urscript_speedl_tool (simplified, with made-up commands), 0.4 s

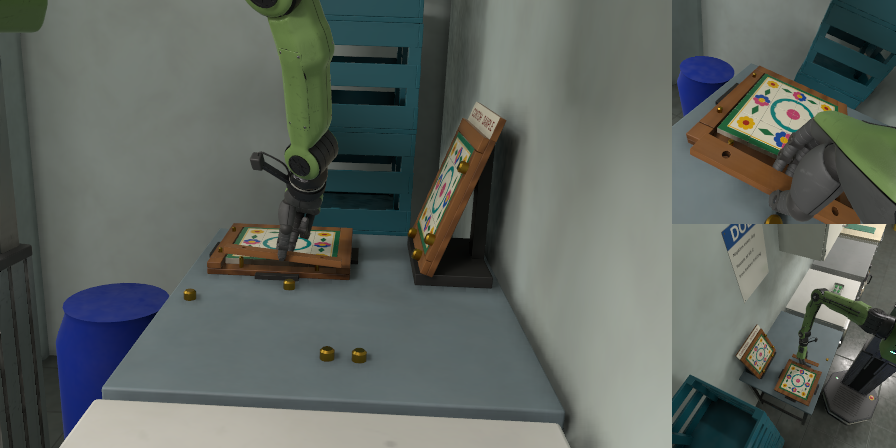R -81 383 1159, -22 97 -5, 8 7 99, 19, tips 14 29 124, 24 63 125, 6 63 124, -10 43 56. Base. Camera 1283, 1 27 96, 100 -3 0

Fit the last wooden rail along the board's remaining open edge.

speedl(in_tool([-0.001, -0.002, -0.001, 0.00, 0.00, 0.00]), a=5)
rq_move(243)
set_thumb([0.000, 0.000, 0.000])
set_index([0.000, 0.000, 0.000])
set_middle([0.000, 0.000, 0.000])
set_ring([0.000, 0.000, 0.000])
set_base([0.000, 0.000, 0.218])
